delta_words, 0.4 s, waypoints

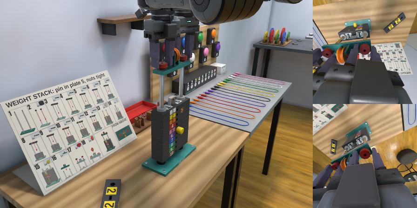R 85 209 886, 0 100 0, 81 0 58, 42. L 17 210 792, 0 100 0, -81 0 -58, 39. Base. Camera 577, 0 40 92, 100 0 0

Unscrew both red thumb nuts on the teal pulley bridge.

R right 0 close 40 L right 0 close 39
